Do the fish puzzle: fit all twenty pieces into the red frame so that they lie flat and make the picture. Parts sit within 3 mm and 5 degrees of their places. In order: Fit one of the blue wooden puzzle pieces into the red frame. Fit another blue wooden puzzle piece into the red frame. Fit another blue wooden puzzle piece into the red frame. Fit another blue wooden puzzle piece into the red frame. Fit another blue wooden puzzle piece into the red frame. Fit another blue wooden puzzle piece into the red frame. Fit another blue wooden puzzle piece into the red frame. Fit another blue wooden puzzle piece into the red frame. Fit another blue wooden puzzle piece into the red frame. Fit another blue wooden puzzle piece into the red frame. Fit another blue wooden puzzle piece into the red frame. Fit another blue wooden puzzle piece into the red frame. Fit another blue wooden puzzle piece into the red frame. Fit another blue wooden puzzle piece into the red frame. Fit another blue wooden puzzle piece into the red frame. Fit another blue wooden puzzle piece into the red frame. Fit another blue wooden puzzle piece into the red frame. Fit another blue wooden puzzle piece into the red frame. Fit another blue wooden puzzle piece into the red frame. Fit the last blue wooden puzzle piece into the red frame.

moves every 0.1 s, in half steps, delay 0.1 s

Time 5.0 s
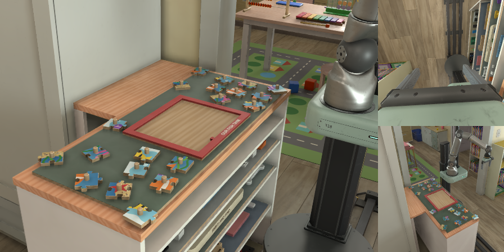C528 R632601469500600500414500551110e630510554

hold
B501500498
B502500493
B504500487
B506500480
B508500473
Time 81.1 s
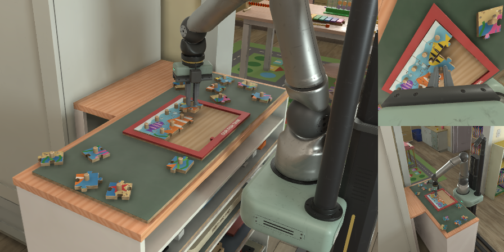C528 R506647571500600499597500524011e551538511

R500508500
R500504500
hold
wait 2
R502502500
R502506500
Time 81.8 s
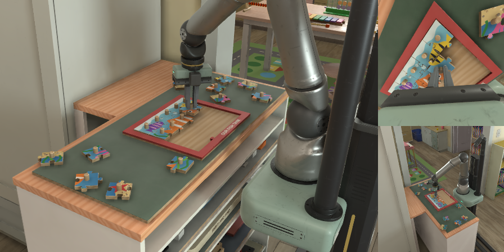C528 R506649571500600500597500524011e550539511

R500510502
R500514502
R500514500
R500510500
hold
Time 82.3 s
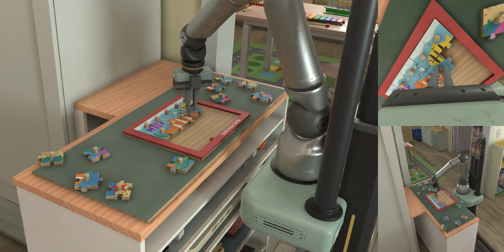C528 R506652571500600500597500524011e547540511

hold
R500500500
hold
R500500500500500500519
hold
hold
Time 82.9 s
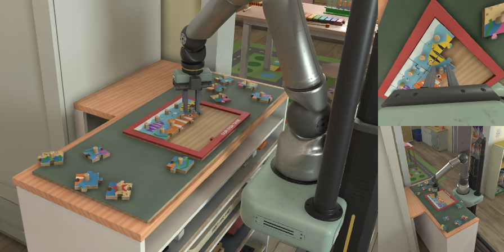C528 R506652571500600500597500524030e547540511

hold
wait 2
R500484504500498500500
R503468510
R512466525500494500500
R519470545500490500500
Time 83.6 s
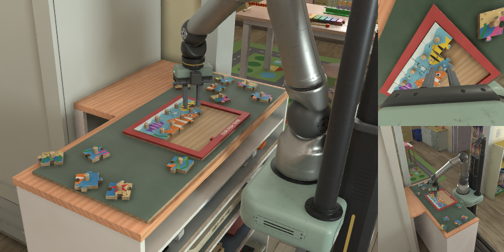C528 R506648573500600500597500526030e550539512

R528480570500486500500
R535490586500482500500
R540496600500480500500e462514542
R542498604500480500500e455520549
R542500606502480500500
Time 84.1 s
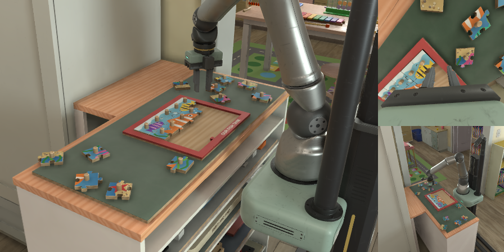C528 R517644598500600499591500542030e544541524

R544500606502480500500
R544500606500480500500
R542502606500480500500
R542502606502480500500e477534578
R542502602502482500500e483536577
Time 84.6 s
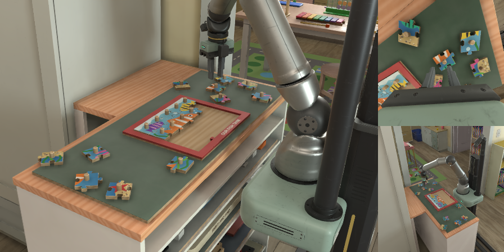C528 R528644624500600499582500558030e538547541

R537506590502484500500e490534573
R532512574500488500500
R521518549500492500500
R512520529502496500500
R505514514
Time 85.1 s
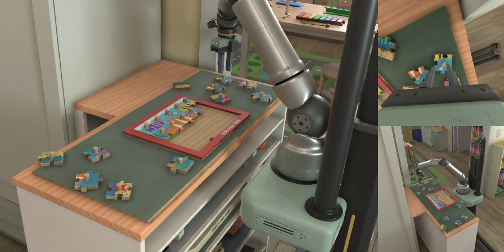C528 R537648645500600500574500567030e535557561

R502512506
hold
hold
hold
R500512500
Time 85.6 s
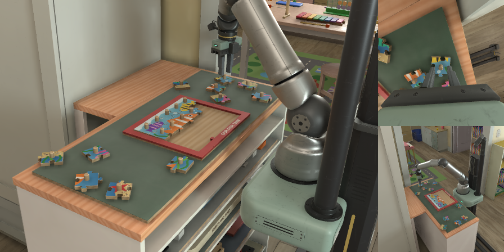C528 R537649646500600500574500567030e535557561

R500522500
R500522500
R498514500
R498508500
hold
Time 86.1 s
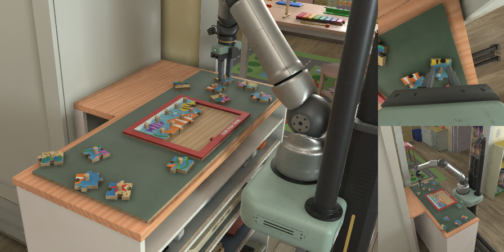C528 R537654646500600500574500567030e534559563

hold
R500498500500500500470
hold
R500500500
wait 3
R500484498
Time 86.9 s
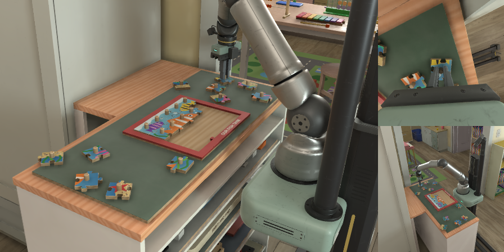C528 R537654646500600500574500567011e534559563

R500466494500498500500
R493454480500496500500
R486454465500492500500
R476464439500488500500e513464443
R469480418500486500500e514462431
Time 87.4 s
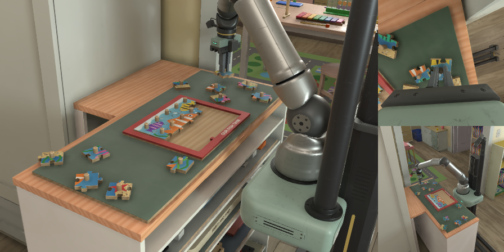C528 R535644640500600501571499570011e537551553

R462492402498482500500e524460424
R462496396498480500500e534460424
R460500392500482500500
R459500390500482500500
R460500392498480500500
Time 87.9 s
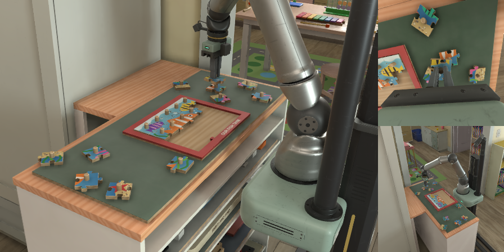C528 R524642612500600501558499581011e548540532

R460500394498480498500
R464506406500484498500
R471510422500486500500
R479516445498488500500
R486520465498492500500
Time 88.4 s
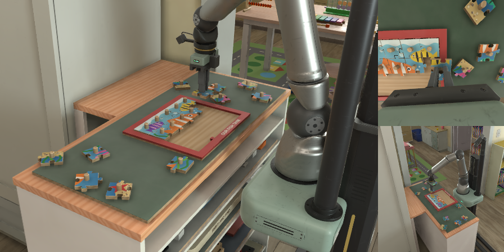C528 R514644586500600501544499590011e558536524

R493522482500496500500
R498518492
R500514498
R500508500
hold
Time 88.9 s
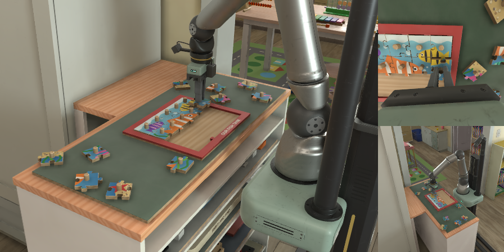C528 R513649583501600500541499591011e556537524

hold
hold
R500502502500498500500
R500506502e490502497
R500512500e486504497
R500516498e486504499
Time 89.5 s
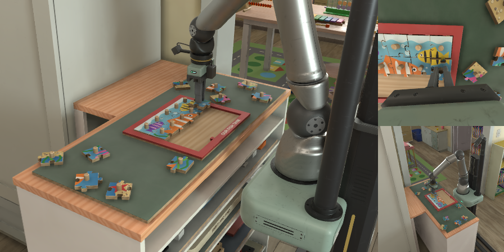C528 R513649583501600500540499591011e555537524

R500514500
R500508500
R500504500
R500502500500500502500
hold
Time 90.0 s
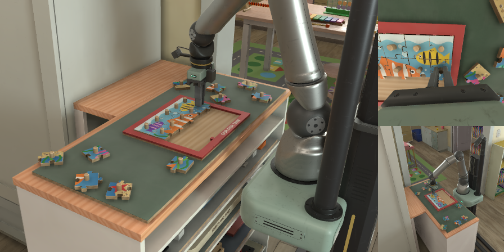C528 R513652583501600500540499591011e552538524

hold
R500500500500500500519
hold
hold
hold
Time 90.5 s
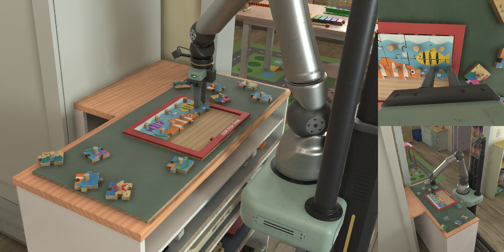C528 R513652583500600500540500591030e553538524

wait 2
R500484496500498500500
R497468490500496500500
R496464470500490500500
R491470448500484500500
R487480423500478500500
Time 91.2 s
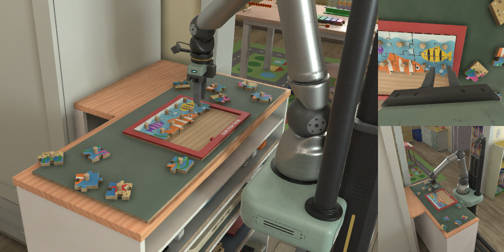C528 R512647580500600501537500593030e560536523

R484490401500472498500
R483496389498468498500
R481498385498468500500
R481500383500468500500
R483500381500468500500
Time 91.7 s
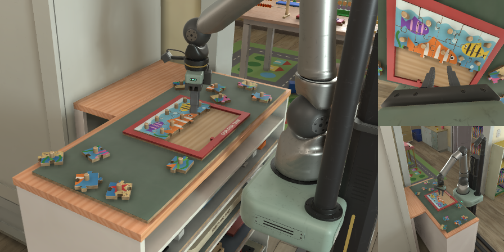C528 R507644553500600500511500599030e575533523

R481500381498468500500
R481500381498468500500
R481502381498468500500
R483502385498468500500
R484506399498474500500
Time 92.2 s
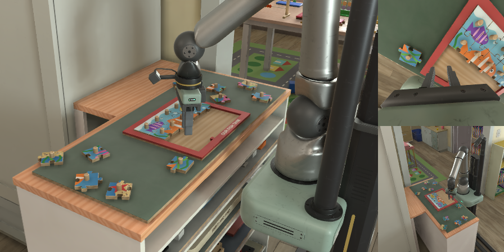C528 R502644516500600501477499597030e575533519

R487512417498480500500
R491518442498486500500
R494520466498492500500
R497516484
R498512494
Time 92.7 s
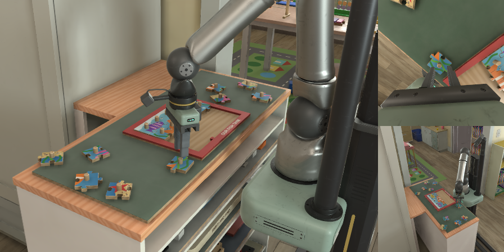C528 R499648500500600500463500593030e569534514

hold
hold
hold
R500512502
R500524500
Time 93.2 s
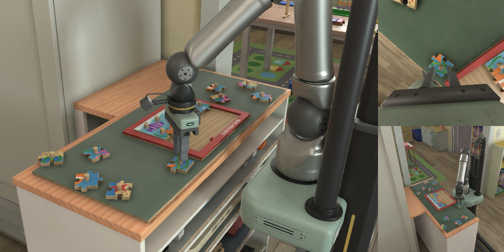C528 R499649499500600500462500593030e568534513

R500522500
R500514500
R500506500
R500502500
hold
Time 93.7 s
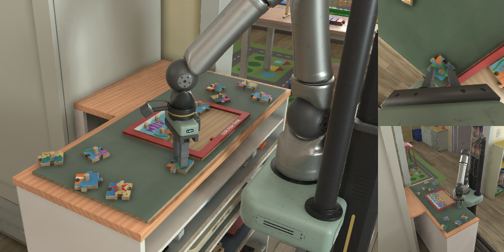C528 R499654499500600500463500593030e565535511

R500500500502500500470
hold
R500500500500500500500
hold
hold
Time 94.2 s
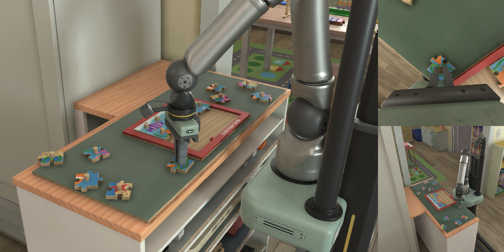C528 R499654499500600500463500593011e565535511

hold
R500482500
R500464502500504500500
R501456510500516500500
R499456518500530500500
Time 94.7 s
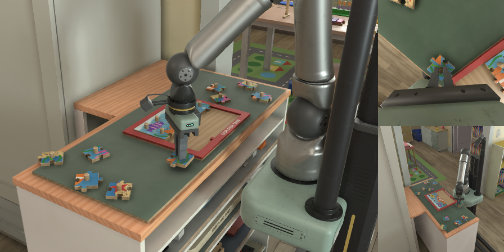C528 R499648499500600500465500594011e568534513

R498466530500548500500
R496480538500562500500
R497492546500570500500
R497498550500576500500
R495500552500578500500
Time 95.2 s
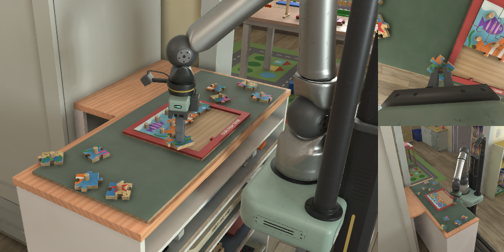C528 R498642510500600500519500598011e573533518

R495500552500578500500
R497500552500578500500
R497502550500576500500
R497506544502570500500
R496510538502562500500
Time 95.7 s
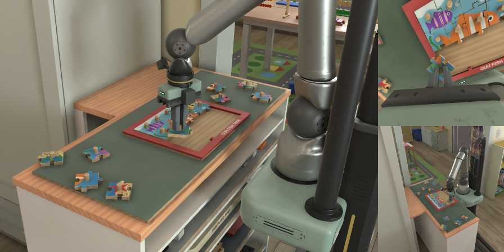C528 R497643525500600500584500554011e572533519

R498516526500548500500
R499522516500534500500
R500522508500520500500
R500518504500508500500
R500512502e489502489
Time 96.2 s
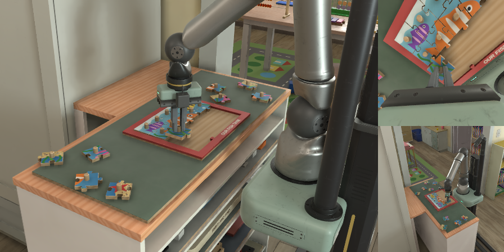C528 R497648529500600500596500527011e567534518

R500508500500500500500
hold
hold
hold
R498502500
R498506500
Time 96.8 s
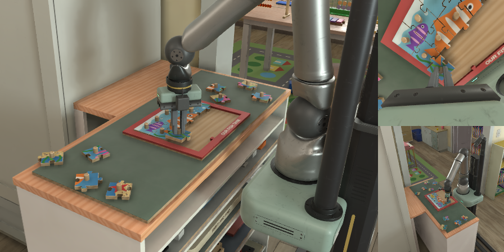C528 R497649529500600500596500527011e566534516

R500512500
R500516500
R500512500
R500508500
hold
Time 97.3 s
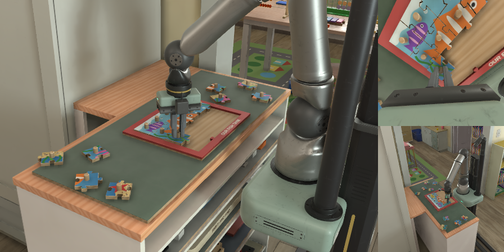C528 R496652529500600500596500527011e564535515

R500502500
hold
hold
R500500500500500500519
hold
hold
